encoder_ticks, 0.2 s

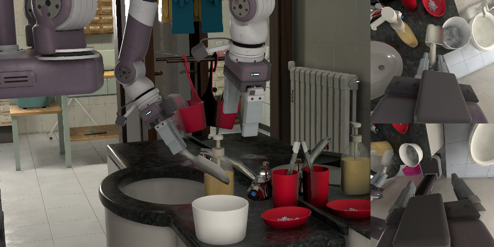R joints 40 34 16 101 19 41 -56, 361 -383 1183, 0 28 -96, 0 -96 -28, 94. L joints -41 43 39 114 6 -48 4, 334 -29 1060, 45 -29 -85, -53 -85 1, 21. Torso joints 989. Camera -69 -1475 1377, 28 95 -17, 96 -29 -3
2507,2436,2230,3199,2261,2515,1413,94,1582,2532,2488,3350,2111,1504,2098,21,989

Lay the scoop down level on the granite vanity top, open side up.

2506,2436,2229,3199,2260,2515,1414,94,1609,2525,2501,3383,2083,1535,2111,0,989
